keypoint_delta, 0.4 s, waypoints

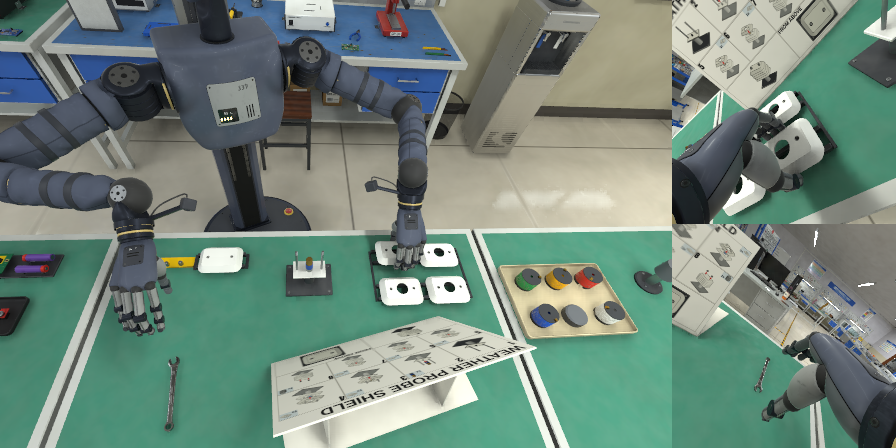R -295 622 238, 13 92 -38, 21 -40 -89, 90, tips 15 -7 125, 20 96 127, 4 100 125, -13 101 121, -28 100 105. L 220 725 451, 0 100 0, -7 0 100, 71, tips 16 -5 125, 21 -91 125, 4 -91 125, -13 -91 121, -28 -87 109. Camera 763, 6 80 59, 100 -8 0

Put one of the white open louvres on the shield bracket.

R500500500499502504501498496t501500500i500505498m500499500r500499500l500500500 L404390469501501484498500514t500488500i500507500m500503500r500502500
